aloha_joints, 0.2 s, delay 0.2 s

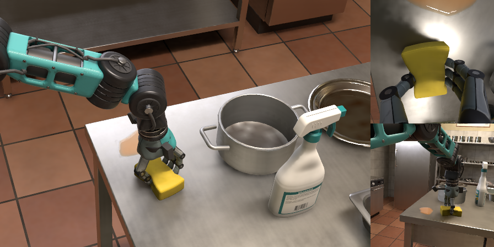R joints -72 65 52 -2 54 -32, 221 658 878, 2 15 -99, -29 95 14, 42, tips 0 -31 121, 19 27 123, 0 26 123, -19 26 123. Camera 1033 312 1857, -65 32 -69, 38 92 7
[-1.262, 1.136, 0.903, -0.041, 0.949, -0.561, 0.40, 0.000, -0.031, 0.121, 0.019, 0.027, 0.123, 0.000, 0.026, 0.123, -0.019, 0.026, 0.123]

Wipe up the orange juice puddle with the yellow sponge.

[-1.286, 1.036, 1.035, -0.023, 0.917, -0.510, 0.25, 0.000, -0.028, 0.121, 0.019, 0.022, 0.123, 0.000, 0.021, 0.122, -0.019, 0.021, 0.122]
